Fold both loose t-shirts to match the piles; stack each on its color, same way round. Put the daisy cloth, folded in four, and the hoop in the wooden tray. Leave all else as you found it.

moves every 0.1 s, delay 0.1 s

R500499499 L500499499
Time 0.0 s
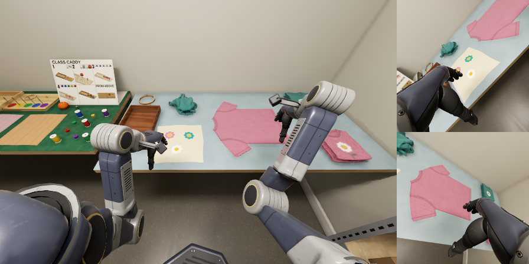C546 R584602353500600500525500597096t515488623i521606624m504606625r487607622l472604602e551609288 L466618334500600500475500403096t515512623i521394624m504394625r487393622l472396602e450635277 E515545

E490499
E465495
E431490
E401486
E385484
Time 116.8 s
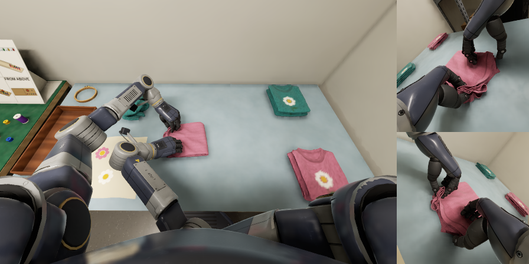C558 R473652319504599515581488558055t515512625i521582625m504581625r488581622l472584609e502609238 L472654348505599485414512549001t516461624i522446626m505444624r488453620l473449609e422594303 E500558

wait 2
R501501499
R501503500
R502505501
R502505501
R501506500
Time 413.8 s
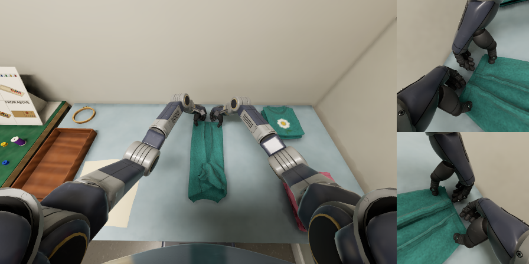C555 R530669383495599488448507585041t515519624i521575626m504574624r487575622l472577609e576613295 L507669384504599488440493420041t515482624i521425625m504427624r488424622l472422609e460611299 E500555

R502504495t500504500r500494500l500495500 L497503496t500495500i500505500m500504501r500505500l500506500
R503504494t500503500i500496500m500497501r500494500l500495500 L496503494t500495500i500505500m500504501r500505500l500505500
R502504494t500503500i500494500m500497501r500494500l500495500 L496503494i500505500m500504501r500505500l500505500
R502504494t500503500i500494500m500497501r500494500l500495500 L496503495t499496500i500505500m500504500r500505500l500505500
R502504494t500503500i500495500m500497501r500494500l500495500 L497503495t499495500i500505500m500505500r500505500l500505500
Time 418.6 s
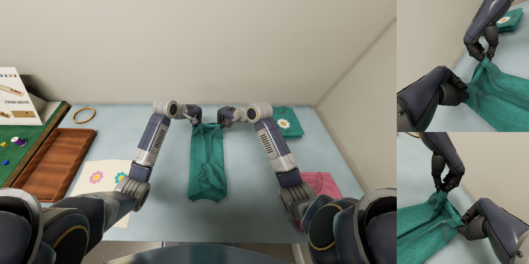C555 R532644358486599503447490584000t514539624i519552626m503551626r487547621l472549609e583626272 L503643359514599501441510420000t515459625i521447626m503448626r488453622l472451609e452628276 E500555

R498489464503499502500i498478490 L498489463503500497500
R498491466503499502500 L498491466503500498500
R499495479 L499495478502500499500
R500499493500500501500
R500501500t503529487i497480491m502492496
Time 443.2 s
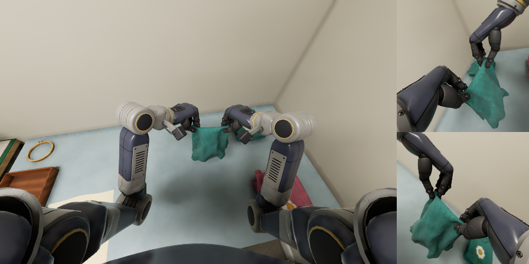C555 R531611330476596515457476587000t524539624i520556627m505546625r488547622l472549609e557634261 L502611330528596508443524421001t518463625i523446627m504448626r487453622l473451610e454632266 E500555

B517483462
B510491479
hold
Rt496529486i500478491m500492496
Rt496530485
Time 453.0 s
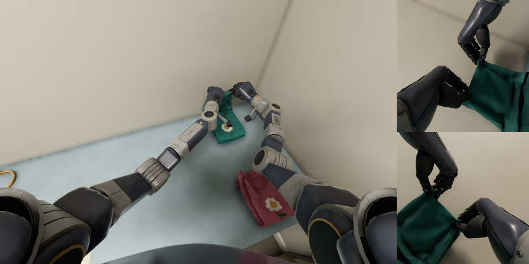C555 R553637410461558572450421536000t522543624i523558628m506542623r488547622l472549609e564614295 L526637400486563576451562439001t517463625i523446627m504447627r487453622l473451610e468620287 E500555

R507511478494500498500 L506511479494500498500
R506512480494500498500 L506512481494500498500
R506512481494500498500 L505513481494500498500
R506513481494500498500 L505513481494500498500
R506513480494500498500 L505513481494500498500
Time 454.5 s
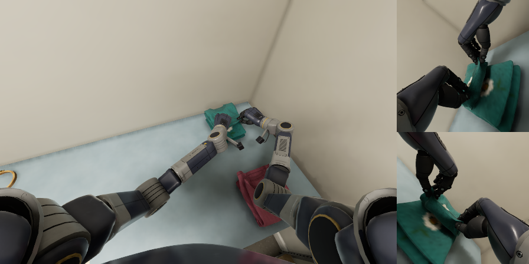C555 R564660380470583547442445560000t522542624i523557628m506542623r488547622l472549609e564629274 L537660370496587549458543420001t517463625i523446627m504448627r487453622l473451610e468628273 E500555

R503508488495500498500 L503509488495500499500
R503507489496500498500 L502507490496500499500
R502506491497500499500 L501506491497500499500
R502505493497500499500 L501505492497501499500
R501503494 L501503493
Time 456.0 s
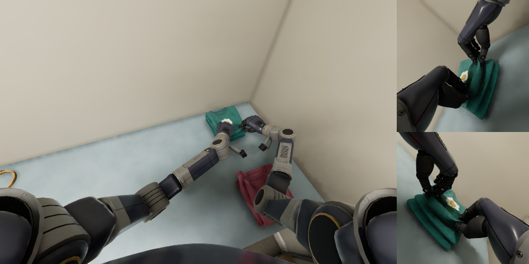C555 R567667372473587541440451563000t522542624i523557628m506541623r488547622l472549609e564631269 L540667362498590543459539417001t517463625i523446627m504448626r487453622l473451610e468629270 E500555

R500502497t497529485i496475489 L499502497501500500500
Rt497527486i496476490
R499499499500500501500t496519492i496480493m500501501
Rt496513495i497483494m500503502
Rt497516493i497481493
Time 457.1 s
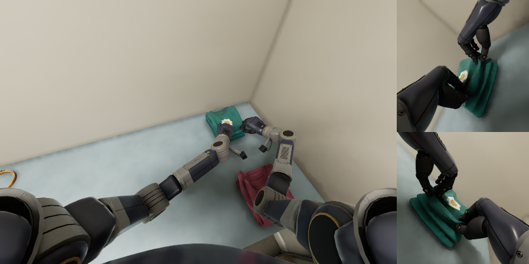C555 R567668371472587541440451564000t517538624i521558628m504549623r487557623l470558610e564631268 L541668361498590543459539417004t517462624i519442627m504443625r487444622l471442610e467629270 E500555

R501497498497500499500t498483500i500515496m500523501r501513499 L498497497497500499500t498520501i502484498m500486500r501487499
R500497497497500498500t499493500i500509496m500516500l501506499 L499496497497500498500t500509500i501492499r501495499
R500497497497500498500t500498500m500510499r500502500 L499497497497500498500t500502500i500498500m500499500
R501497497497500499500i499501499m501505500 L499497497497500499500r500499500
R501497498497500499500i499499500 L499497497497500499500t500499500
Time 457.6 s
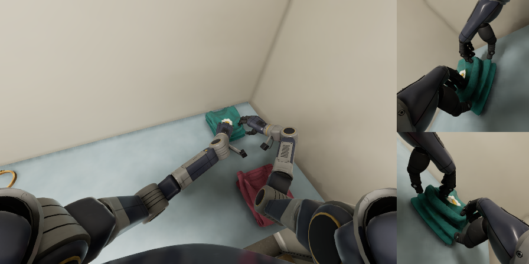C555 R568667370475590536439456566044t515520624i521578623m504579624r487574622l472575609e564631269 L540667360500593538460535415039t515481624i521426625m504426625r488427622l472424609e467630270 E500555

R500497498i499497500m500499501 L499497498
R500495498498500499500i499496501m500498501 L498495497498500499500
R501492497497500499500i499496501m500497501 L498490495496500499500
R503486496495500498500i500496501m500497500 L498483493494500498500
R504482494494500498500m500497500 L497478490493500497500
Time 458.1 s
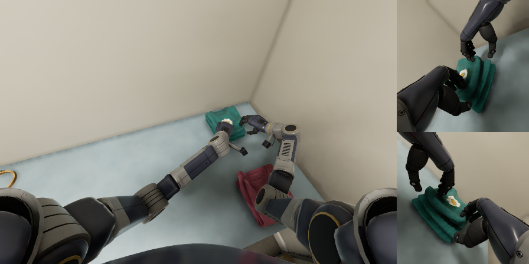C555 R569665369476592531439461569041t515520624i521575625m504576625r487574622l472575609e565631269 L540664358502595532461530413039t515480624i521426625m504427625r488426622l472424609e467630270 E500555

R503477492494500498500i500497500 L492475487493502496500
R503473490493500499500i500498500 L487472484494504495500
R503470489494500500500m500499500 L483471482495504495500
R503469488494501501500i500501500 L479472481495505495500
R502469488494501501500 L476474480495505495500
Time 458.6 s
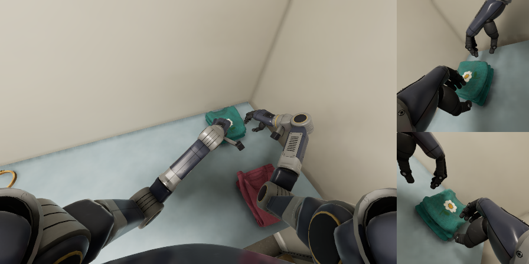C555 R572651364478596520438471573038t515520624i521572625m504574625r487574622l472575609e567630272 L535650350511597521458524412038t515480624i521426625m504427625r488426622l472424609e463631267 E500555

R502471488495501501500 L474476480495505495500
R502473487496501501500 L474479481495504496500
R502475486496501500500 L473481482496502499500
R498478484496501500500 L473484481497501501500
R493479482497502499500 L472485481498501501500
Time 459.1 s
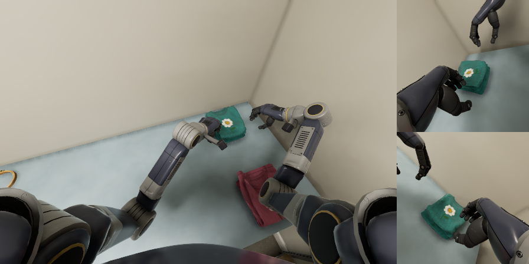C555 R573637357478597512441477577039t515520624i521573625m504573625r487574622l472575609e569629274 L521638339519597512453520414038t515480624i521426625m504427625r488426622l472424609e457634260 E500555

R488480480498502499500 L470486481498501501500
R484481477498501499500 L468487481497501502500
R484484478498501499500 L470489483
R485488481498501499500 L473492486498501501500
R487491485498501499500 L479495489498501501500
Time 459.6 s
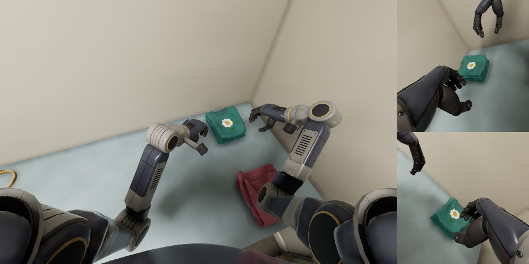C555 R567627346480598510443481580039t515520624i521573625m504573625r487574622l472575609e567630271 L506631330517598509451516414038t515480624i521426625m504427625r488426622l472424609e454635253 E500555

R490494488 L484497491
R494496492 L490498494
R498498496500500500500
hold
hold
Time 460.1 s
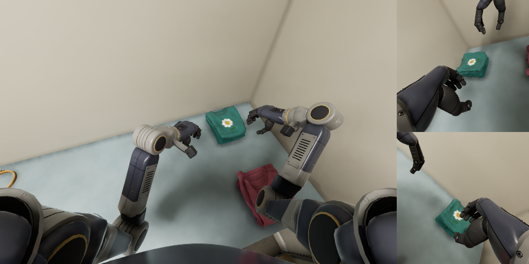C555 R564625342481598508443482581039t515520624i521573625m504573625r487574622l472575609e565631269 L500630327516598507451515414038t515480624i521426625m504427625r488426622l472424609e453635250 E500555

hold
B499502501
B496507503
B492514505
L497499498500500500500 B488521508
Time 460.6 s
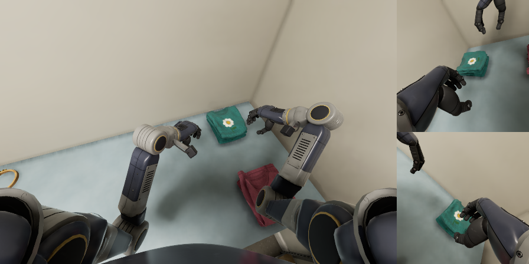C555 R563625342481598508443482581039t515520624i521573625m504573625r487574622l472575609e565631268 L499630326516598507451514414038t515480624i521426625m504427625r488426622l472424609e453635250 E500555

B484528511
B480534513
B477539515
B474543517
B472548519
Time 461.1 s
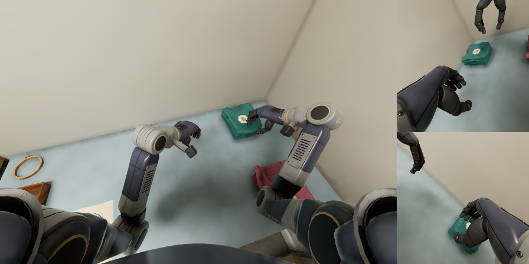C555 R563625342481598508443482580039t515520624i521573625m504573625r487574622l472575609e568631269 L500630327516598507451514414038t515480624i521426625m504427625r488426622l472424609e455635252 E500555

B469552521
B467555522
B466558523
B465560524
B464561524
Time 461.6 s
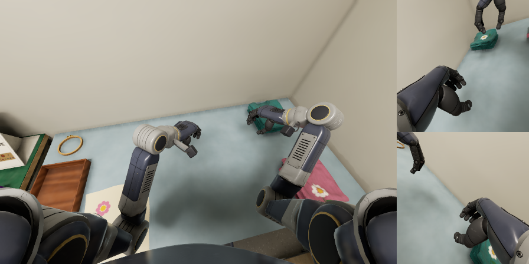C555 R564625342481598508443482580039t515520624i521573625m504573625r487574622l472575609e569631270 L500630327516598507451514414038t515480624i521426625m504427625r488426622l472424609e457635252 E500555

B463561524
B463561524
B464560524
B466558523
B467556522
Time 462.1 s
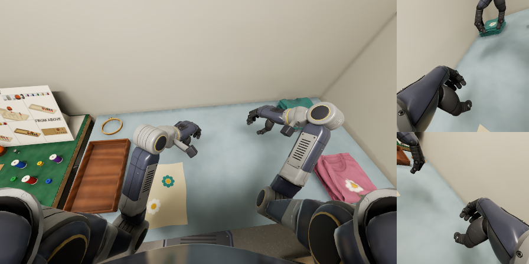C555 R564625342481598508443482580039t515520624i521573625m504573625r487574622l472575609e569631270 L500630327516598507451514414038t515480624i521426625m504427625r488426622l472424609e457635253 E500555

B469553521
B471549519
B474544517
B477539515
B481533513
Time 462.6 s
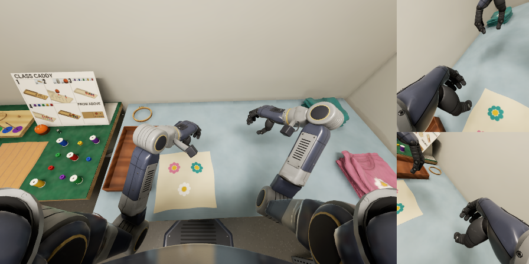C555 R564625342481598508443482580039t515520624i521573625m504573625r487574622l472575609e569631270 L500630327516598507451514414038t515480624i521426625m504427625r488426622l472424609e456635252 E500555

B484527511
B487521509
B491515506
B496509503
hold
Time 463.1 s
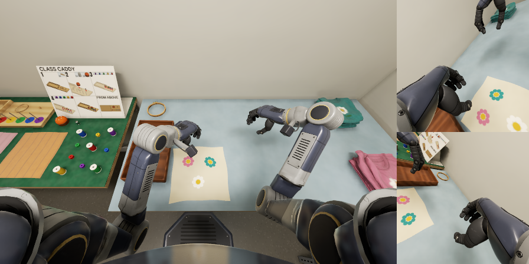C555 R564625342481598508443482580039t515520624i521573625m504573625r487574622l472575609e567631270 L500630327516598507451514414038t515480624i521426625m504427625r488426622l472424609e455635251 E500555

hold
hold
R500499498
hold
hold
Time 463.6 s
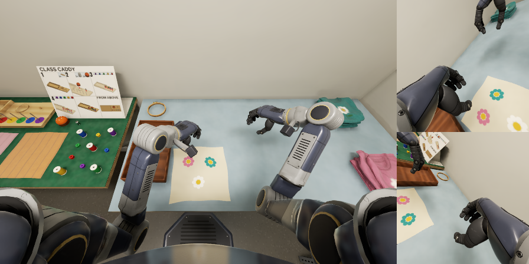C555 R564625342481598508443482580039t515520624i521573625m504573625r487574622l472575609e565631269 L500630327516598507451514414038t515480624i521426625m504427625r488426622l472424609e453635250 E500555

hold
hold
hold
hold
R496502499 L497502501
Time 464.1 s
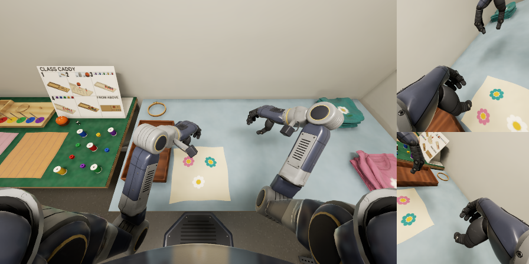C555 R564625342481598508443482580039t515520624i521573625m504573625r487574622l472575609e565631269 L500630327516598507451514414038t515480624i521426625m504427625r488426622l472424609e453635250 E500555

R492505500499501499500 L495505504
R489508502 L493508507499501501500
R487510503499502499500 L492509509498501501500
R484514503498502499500 L491512511498501501500
R481516503498502499500 L490515512499501501500
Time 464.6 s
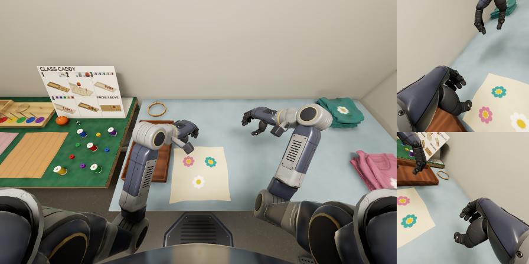C555 R559629343483598507445485582039t515520624i521573625m504573625r487574622l472575609e564632267 L497634331515599505450512414038t515480624i521426625m504427625r488426622l472424609e453635251 E500555

R480519504498503499500 L489517512499501501500
R480521504498503498500 L488519513498501501500
R480522504497503498500 L488520513498501501500
R481523504497503498500 L489521512498502501500
R482523504498503498500 L489521512498502502500
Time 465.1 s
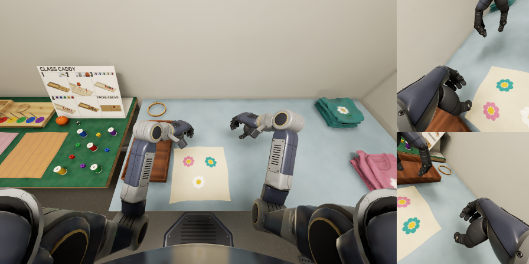C555 R548641346486599502449491585039t515520624i521573625m504573625r487574622l472575609e561634261 L491644338513599501447507415038t515480624i521426625m504427625r488426622l472424609e453635252 E500555

R483523503498503498500 L490521510498501502500
R484524503498503499500 L491522509498501501500
R486524503498503499500 L491522508498501501500
R487525502498503498500 L491522508498501502500
R487525502498503498500 L492523507
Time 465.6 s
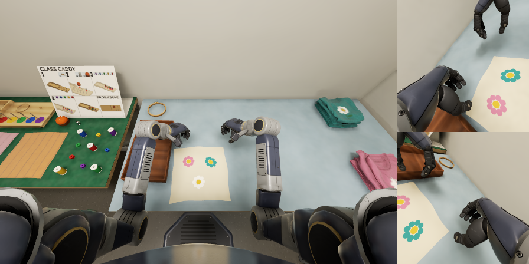C555 R540654348489599498453497588039t515520624i521573625m504573625r487574622l472575609e559635257 L486657343510599496445502417038t515480624i521426625m504427625r488426622l472424609e453635254 E500555

R488525502498502499500 L492523505499501501500
R489526502498502499500 L492524504
R490527502 L493524504
R491527501 L494525502
R493525500 L496524501
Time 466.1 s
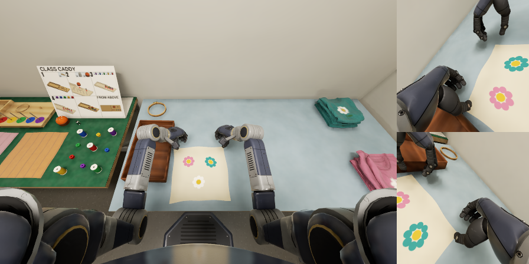C555 R534669349491599495456501590039t515520624i521573625m504573625r487574622l472575609e558635255 L482670346509599494444500417038t515480624i521426625m504427625r488426622l472424609e453635255 E500555

R496523500 L498522501
R499520500 L499518500
R500517499 L500515499
R500513499 L500512499
R500510499 L500509499
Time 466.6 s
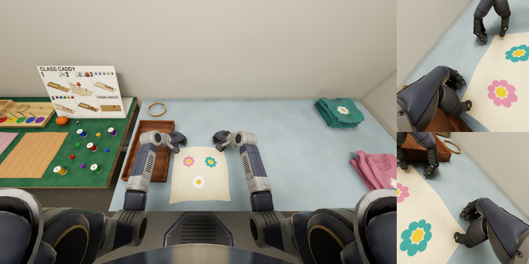C555 R532680350491599495456501590039t515520624i521573625m504573625r487574622l472575609e558635253 L481681347509599494444500417038t515480624i521426625m504427625r488426622l472424609e453635253 E500555

R500505499
hold
hold
R501502497t500504500i500497501m500497501r500495500l500496500 L499502497t500496500i500503500m500503500r500504500l500505500
R501502496t500505500m500496501r500494500 L498502496t500495500i500504500m500504500r500505500l500506500
R502502495i500496500r500494500l500496500 L498502496r500505500l500506500
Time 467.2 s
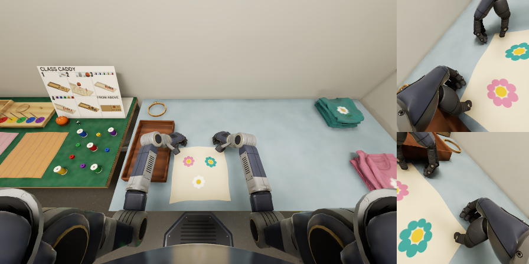C555 R532682350491599496456500590037t515521624i521573625m504573625r487573622l472574609e558635253 L481682347509599495444501417037t515479624i521427625m504427625r488427622l472426609e453635253 E500555

R502502495t500504500i500493500m500495500r500494500l500495500 L498502496t500496500i500504500m500504500r500505500l500505500
R502502495t500504500m500495500r500494500l500495500 L498502496t500496500m500504500r500505500l500505500
R502502495t500504500i500494500m500495500r500494500l500495500 L498502496t500496500i500504500r500505500l500505500
R502502496t500504500i500493499m500496500r500494500l500494500 L498502496t500496500i500504500m500504501r500505500l500505500
R502502496t500504500i500494500m500496501r500494500l500494500 L498502496t500496500i500504500r500505500l500505500
